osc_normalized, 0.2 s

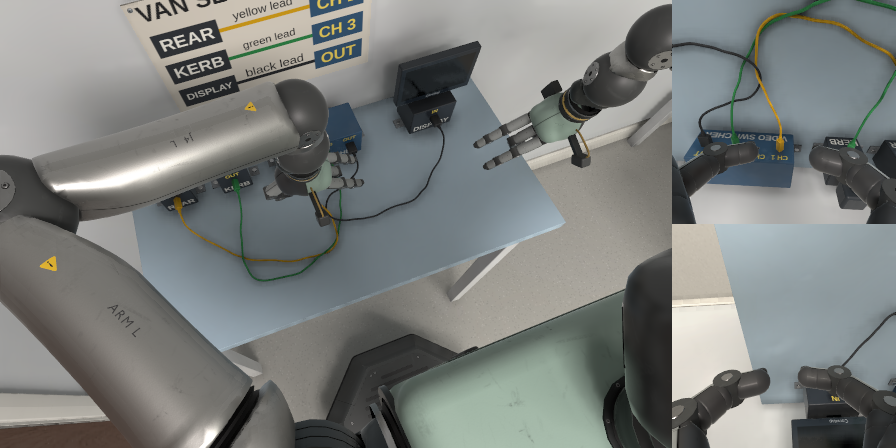R 460 -325 146, 26 0 -96, -2 100 0, 21, tips 0 -20 129, 23 102 129, 0 18 131, -23 102 129. L 511 124 155, 26 -1 -96, 3 100 -1, 38, tips 0 29 129, 23 -101 131, 0 -27 131, -23 -102 129. Base. Camera 138 181 824, 39 -12 -91, -35 -94 -3

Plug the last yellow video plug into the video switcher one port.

[0.000, 0.005, 0.001, 0.000, 0.000, 0.000, 0.67, 0.000, 0.000, 0.000, 0.000, 0.000, 0.000, 0.000, 0.000, 0.000, 0.000, 0.000, 0.000, -0.004, 0.004, 0.001, 0.011, -0.001, 0.001, 0.37, 0.000, 0.000, 0.000, 0.000, 0.000, 0.000, 0.000, 0.000, 0.000, 0.000, 0.000, 0.000, 0.000, 0.000, 0.000]
